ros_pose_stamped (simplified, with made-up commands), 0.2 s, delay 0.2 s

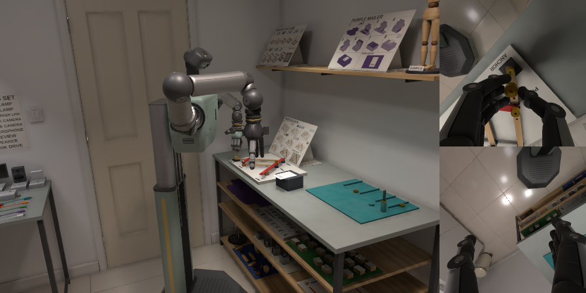R 378 -346 374, 0 -1 -100, 0 100 -1, 126, tips 0 -75 145, 23 74 147, 0 74 147, -23 74 147. L 136 701 105, 0 0 -100, 27 96 0, 20, tips 0 17 144, 23 -12 145, 0 -20 147, -23 -12 144. Base. Camera 541 -1654 800, -21 94 -27, 98 21 -5
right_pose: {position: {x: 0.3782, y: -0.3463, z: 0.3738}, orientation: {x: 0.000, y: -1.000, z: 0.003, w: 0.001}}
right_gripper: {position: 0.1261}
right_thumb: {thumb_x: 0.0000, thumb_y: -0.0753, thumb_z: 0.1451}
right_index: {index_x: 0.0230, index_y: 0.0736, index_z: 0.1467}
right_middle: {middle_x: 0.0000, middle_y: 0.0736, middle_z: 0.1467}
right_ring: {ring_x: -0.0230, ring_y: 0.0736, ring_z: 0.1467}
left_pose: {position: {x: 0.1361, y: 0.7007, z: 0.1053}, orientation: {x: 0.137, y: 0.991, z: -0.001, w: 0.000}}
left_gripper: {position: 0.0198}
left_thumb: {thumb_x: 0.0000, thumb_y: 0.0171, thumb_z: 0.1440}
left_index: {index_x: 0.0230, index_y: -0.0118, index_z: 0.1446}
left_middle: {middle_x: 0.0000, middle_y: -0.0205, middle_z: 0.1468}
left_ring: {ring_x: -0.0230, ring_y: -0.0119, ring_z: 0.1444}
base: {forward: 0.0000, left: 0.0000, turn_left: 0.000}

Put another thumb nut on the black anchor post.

right_pose: {position: {x: 0.3785, y: -0.3462, z: 0.3741}, orientation: {x: 0.000, y: -1.000, z: 0.003, w: 0.000}}
left_pose: {position: {x: 0.1178, y: 0.7010, z: 0.0859}, orientation: {x: 0.053, y: 0.999, z: -0.001, w: -0.001}}
left_gripper: {position: 0.0048}
left_thumb: {thumb_x: 0.0000, thumb_y: 0.0105, thumb_z: 0.1416}
left_index: {index_x: 0.0230, index_y: -0.0123, index_z: 0.1447}
left_middle: {middle_x: 0.0000, middle_y: -0.0083, middle_z: 0.1428}
left_ring: {ring_x: -0.0230, ring_y: -0.0125, ring_z: 0.1444}
base: {forward: 0.0002, left: -0.0001, turn_left: 0.000}
